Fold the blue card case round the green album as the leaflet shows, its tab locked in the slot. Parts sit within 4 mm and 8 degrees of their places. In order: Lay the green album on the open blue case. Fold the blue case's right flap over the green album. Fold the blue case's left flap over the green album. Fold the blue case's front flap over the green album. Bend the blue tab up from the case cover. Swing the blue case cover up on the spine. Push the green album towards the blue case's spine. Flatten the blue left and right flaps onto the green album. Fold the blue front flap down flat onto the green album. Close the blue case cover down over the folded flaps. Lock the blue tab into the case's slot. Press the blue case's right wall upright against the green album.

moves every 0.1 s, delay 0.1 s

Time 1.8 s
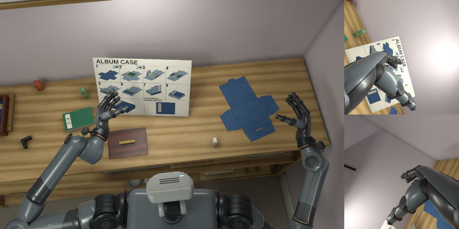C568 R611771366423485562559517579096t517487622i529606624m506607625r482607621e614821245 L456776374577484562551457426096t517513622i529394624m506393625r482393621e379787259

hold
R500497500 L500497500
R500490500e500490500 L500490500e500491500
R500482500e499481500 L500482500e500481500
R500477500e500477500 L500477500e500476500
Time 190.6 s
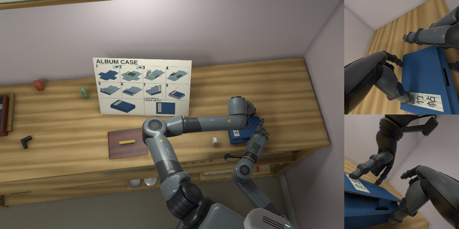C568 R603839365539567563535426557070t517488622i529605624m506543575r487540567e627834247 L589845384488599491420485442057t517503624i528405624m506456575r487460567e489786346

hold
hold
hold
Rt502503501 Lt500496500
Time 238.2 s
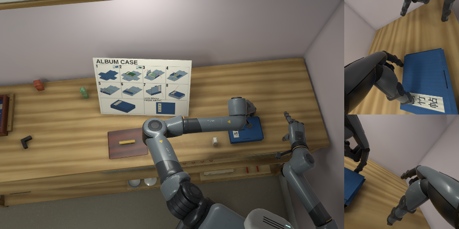C568 R632836373498585552513448585071t517487622i529605624m506543575r487540567e658818242 L589845384490599492422487439057t516503624i528404625m506456575r487460567e488786346

R474514528500500515500 L499502499503501497500
R471516528500500516500 L500501499503500497500
R475512520500500511500 L499502499501500498500
R483506509 Lt501499500
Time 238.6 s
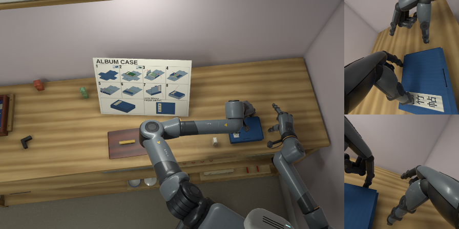C568 R620842385479583552523453585071t517487622i529605624m506543575r487540567e648821253 L589845384494600496421493439057t516504624i528404625m506456575r487460567e486787345

R490502502
R493501500
R495500500 Lt500499500
R496500500 L500502500
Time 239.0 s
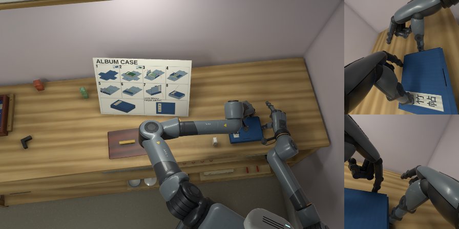C568 R615843387476582552525453585071t517487622i529605624m506543575r487540567e643823255 L589845384494600496421493440057t516504623i528404625m506456575r487460567e485787344

R497500499 Lt501498500
R497500500
Rt501500500
hold
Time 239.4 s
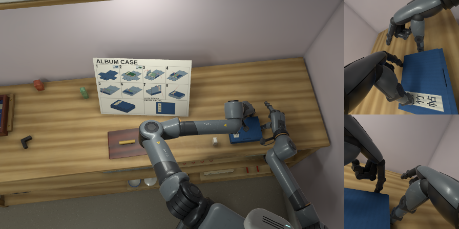C568 R614843387476582552525453585071t516487622i529605624m506543575r487540567e643823255 L589845384494600496421493440057t516504623i528404625m506456575r487460567e486787345

Lt501497501
Rt502500500
hold
Lt501497501
Rt503500500
Lt501497501
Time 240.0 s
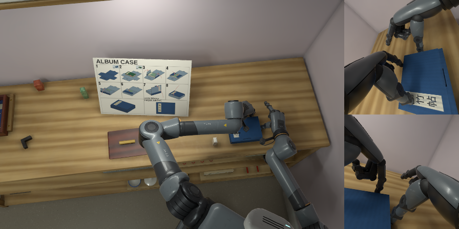C568 R613843387476582552524453585070t516487622i529605624m506543575r487540567e643823255 L589845384494600496421493440057t517504623i528404625m506456575r487460567e486787345

hold
R499500500
Lt501496501
Rt503499499
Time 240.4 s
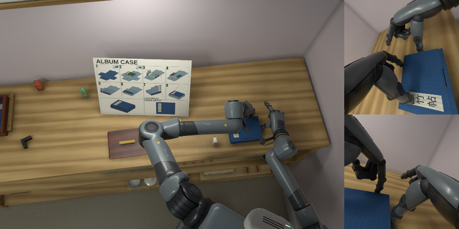C568 R613843387476582552524453585070t516488622i529605624m506543575r487540567e643823255 L589845384494600496421493440057t517504624i528404625m506456575r487460567e486787345

hold
Rt503498499 Lt502496500
Rt502497498
Rt502495498
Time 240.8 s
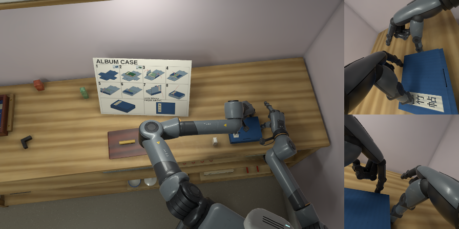C568 R613843387476582552524453585071t517487621i529605624m506543575r487540567e643823255 L589845384494600496421493440057t517504624i528404625m506456575r487460567e485787345

Rt502495498
hold
R501500499 L501502500
hold
Lt501495501
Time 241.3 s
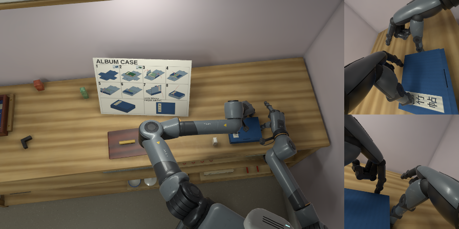C568 R613843387476582552524453585074t517484620i529605624m506543575r487540567e643823255 L589845384494600496421493440057t517504623i528404625m506456575r487460567e485787345

Rt501498499
Lt501494501
hold
Rt500498500
R499500500 L501502499501500499500t501494502
hold
L500503500t502493502
R499501501t501499499
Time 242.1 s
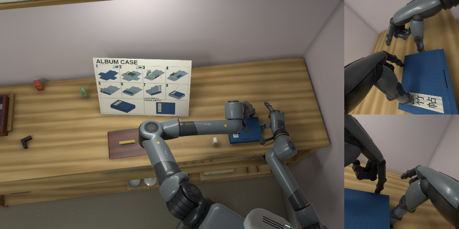C568 R613843387476582552525453585075t516483620i529605624m506543575r487540567e643823255 L589845383495600496420493440057t516504624i528404625m506456575r487460567e485787344

Rt501500499
Lt502494501
L500503500t502494500
R499500500
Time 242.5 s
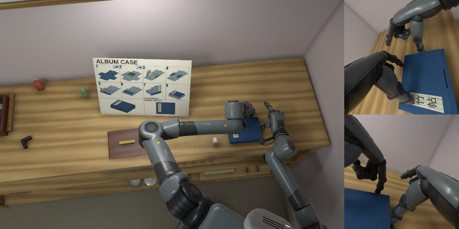C568 R613843387476582552524453585075t516483619i529605624m506543575r487540567e643823255 L589845384494600496420493440057t517503624i528404625m506456575r487460567e485787344

hold
Lt502493501
hold
Rt502499500
Rt503499500
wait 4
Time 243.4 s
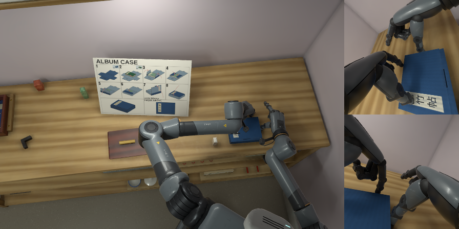C568 R613843387476582552524453585075t516483619i529605624m506543575r487540567e643823255 L589845383494600496420493440057t517503623i528404625m506456575r487460567e485787344

hold
Rt503499500
hold
Rt504499500 Lt502492501
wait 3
Lt502493502
hold
hold
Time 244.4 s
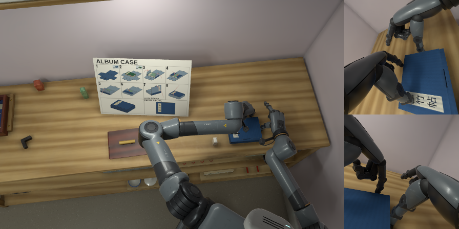C568 R613843387476582552524453585075t516483619i529605624m506543575r487540567e643823255 L589845383494600496420493440056t517503624i528404625m506456575r487460567e485787344

Lt502493501
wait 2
R504500501
R509499500
R516496494e514495493 L501502501499499501500
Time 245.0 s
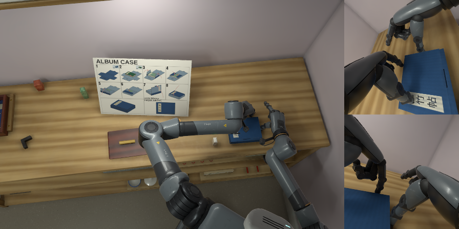C568 R613843387476582552524453585075t518483619i529605624m506543575r487540567e643823255 L589845383494600496420493440056t517503624i528404625m506456575r487460567e485787344

R521494489500500499500t499503502 L502501502497499503500
R522493485500500496500t498504503 L503499502497500504500t501495500
R519491482500500492500t497504502 L503497502497499504500
R517490482500501489500t498502501 L501497501498499502500t499501499
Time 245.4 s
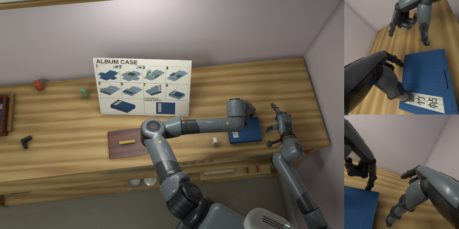C568 R621841383478583552523453585073t519485621i529605624m506543575r487540567e650821251 L589845384490599493421488440051t518498625i528404625m506456575r487460567e488786346

R516490482499501488500 Lt499505499
R516492482499500489500 L499499500500500500500t498506499
R516493482500500489500 L499500500t499505500
R517494481501501489500e514493483
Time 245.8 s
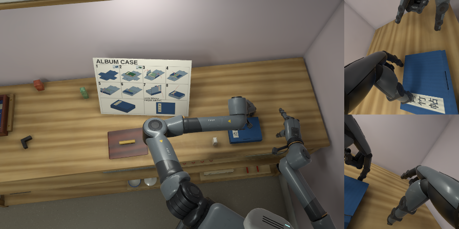C568 R629837375493585552516450585071t517487622i529605624m506543575r487540567e657819244 L589845384488599491422485439054t518500624i528404625m506456575r487460567e489786346

R516494482501501490500e513493484 L500500500
R510496489500500494500e507496490
hold
hold
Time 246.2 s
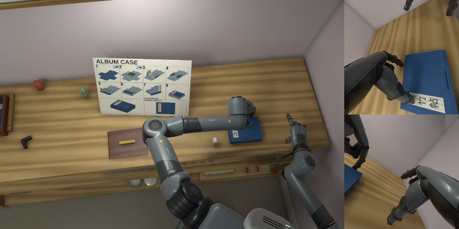C568 R636834368505585553509447584071t517487622i529605624m506543575r487540567e661816238 L589845384488599491422485439057t517503624i528404625m506456575r487460567e489786346

hold
R500500500 L503491496504502495500
L506482491508503490500
L508484486510503487500
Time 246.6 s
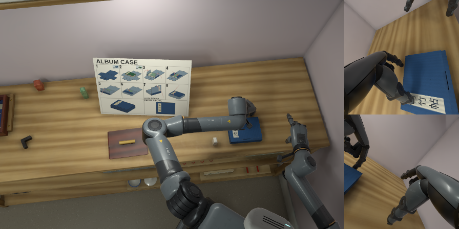C568 R636835368505585552509447584071t517487622i529605624m506543575r487540567e661816238 L590843384491599493421489440057t517503624i528404625m506456575r487460567e488786346

L510491483511502486500
L511495482511502485500
L513495480510502485500
L512495479510501485500
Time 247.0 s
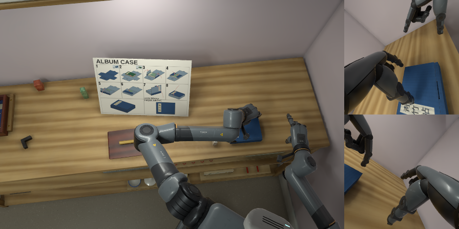C568 R636834368505585553509447584071t517487622i529605624m506543575r487540567e661816238 L595838377512599509419515443057t517503624i528404625m506456575r487460567e480789341

L511496480511501485500
L509504484508501489500
L507511489505501493500
L505511495503500496500
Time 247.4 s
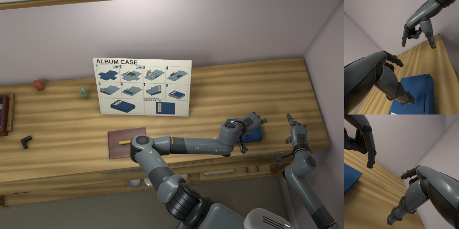C568 R636834368505585553509447584071t517487622i529605624m506543575r487540567e661816238 L600836369532592521423538448057t517503624i528404625m506456575r487460567e477800333

L502508498
L501507499
L500508500
R502501501 L501509501
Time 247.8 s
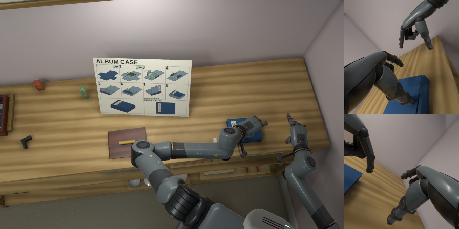C568 R636834368505585553509447584071t517487622i529605624m506543575r487540567e661816238 L601838368535591524425542450057t515504624i528404625m506456575r487460567e477805330

Lt503499500
hold
Lt504499500
hold
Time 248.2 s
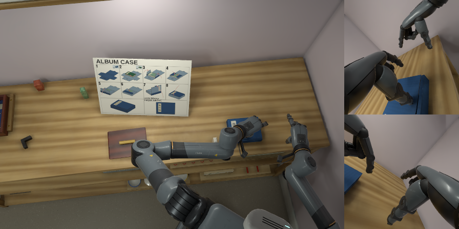C568 R636834368505585553509447584071t517487622i529605624m506543575r487540567e661816238 L601838368534591523424541449056t515503623i528404625m506456575r487460567e477804331

Lt505499500
Lt505499501
hold
Lt506499501
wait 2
R501502502
Lt506499501
hold
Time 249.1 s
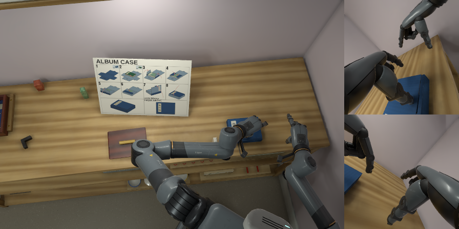C568 R636834368505585553509447584071t517487622i529605624m506543575r487540567e661816238 L601838368534591523424541450056t516503623i528404625m506456575r487460567e477804331

hold
hold
R501497500 L501503500t507506499i501494500
R501492499 L500496500t507512498i501490499
R500483498 L496485499t505514497e493490501
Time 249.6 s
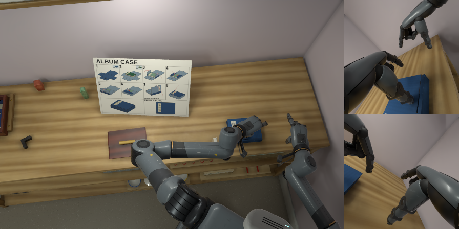C568 R636834368505585553509447584071t517487622i529605624m506543575r487540567e661816238 L601838368534591523424541450057t518503624i528403625m506456575r487460567e477804331

R498476495 L489473498501499498500t498508498
R498474494501502499500 L476467497502496496500t495501500
R498476494502504499500 L464467495504492494500
R498486497 L457473494505489494500t497498501
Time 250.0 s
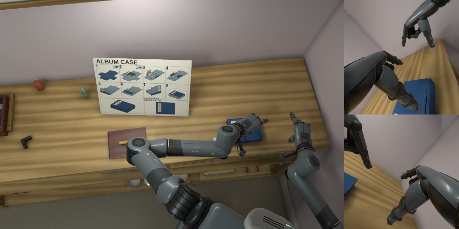C568 R636825366506585553510447584071t517487622i529605624m506543575r487540567e664813238 L596828367536590525427544448073t520515621i529396624m506456575r487460567e471797330

R499496499 L458481495505488495500
R500500500 L474490497503492497500
hold
hold
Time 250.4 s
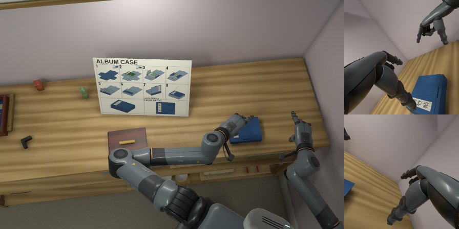C568 R635821365508584554511446583071t517487622i529605624m506543575r487540567e664813238 L580819365539585536439553441071t517513622i529396624m506456575r487460567e458793318

hold
hold
hold
R500499499
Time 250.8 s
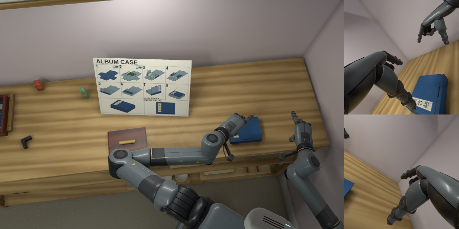C568 R636822366508584554511446583071t517487622i529605624m506543575r487540567e664813238 L580819365538585536439553441070t517513622i529396624m506456575r487460567e458793318

R499499498
hold
hold
hold
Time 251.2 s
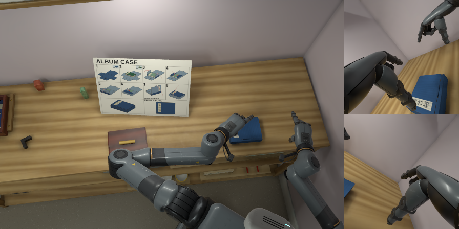C568 R635821365508584554511446583071t517487622i529605624m506543575r487540567e664813238 L580819365538585536439553441070t517513622i529396624m506456575r487460567e458793318

hold
hold
hold
hold
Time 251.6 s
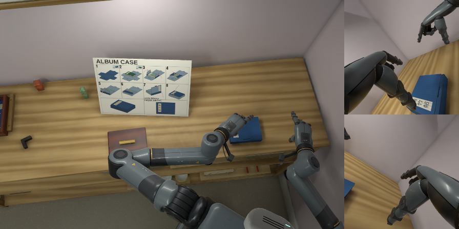C568 R635821365508584554511446583071t517487622i529605624m506543575r487540567e664813238 L580819365538585536439553441070t517513622i529396624m506456575r487460567e458793318

hold
hold
hold
hold
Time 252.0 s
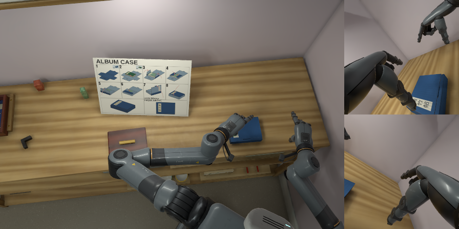C568 R635821365508584554511446583071t517487622i529605624m506543575r487540567e664813238 L580819365538585536439553441070t517513622i529396624m506456575r487460567e458793318

done
